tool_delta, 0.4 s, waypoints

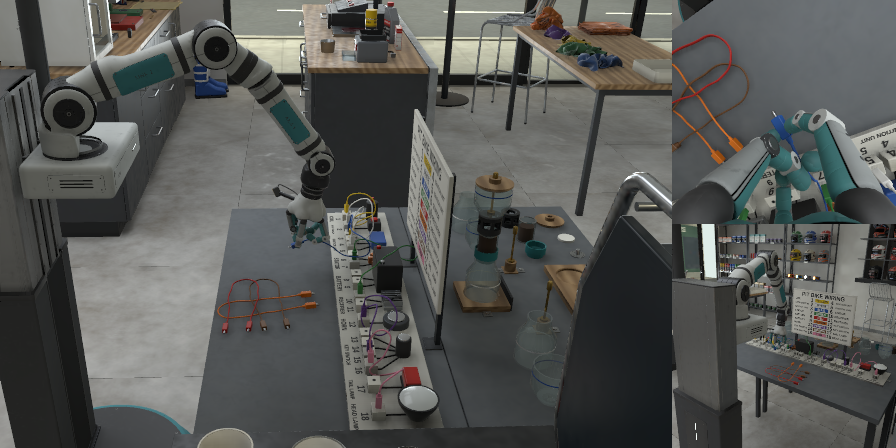R -87 926 1786, -23 97 2, 95 22 23, 38, tips 0 28 100, 12 -2 142, 16 21 108, -16 21 108, -12 -2 142. Base. Camera 1022, 1 44 90, 100 -2 0

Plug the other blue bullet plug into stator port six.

R517517443451504506500t500500500i489500494m500500500r500501501l511501493 B500500500
